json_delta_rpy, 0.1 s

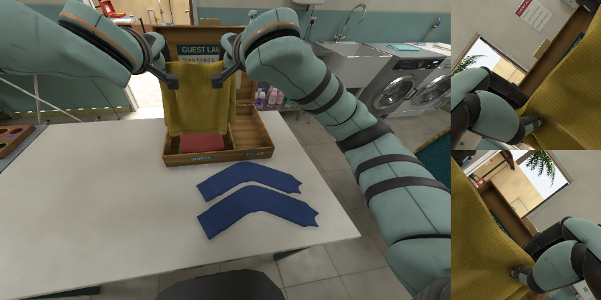R 590 -80 1169, 61 3 -80, 78 19 60, 2, tips 14 36 103, 18 50 105, 5 50 105. L 592 69 1170, 60 -3 -80, -78 21 -60, 2, tips 15 -36 102, 18 -51 106, 6 -50 105. Base. Head -9 37. Camera 175 -13 1314, 66 -12 -74, -15 -99 3

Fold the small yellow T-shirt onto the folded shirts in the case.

{"right": {"position": {"x": 4.2, "y": 0.7, "z": -0.9}, "rotation": {"roll": 1.6, "pitch": 0.3, "yaw": 0.2}, "grip": 0.00}, "left": {"position": {"x": 4.8, "y": 1.0, "z": -1.7}, "rotation": {"roll": -1.9, "pitch": 0.6, "yaw": -0.4}, "grip": 0.00}}
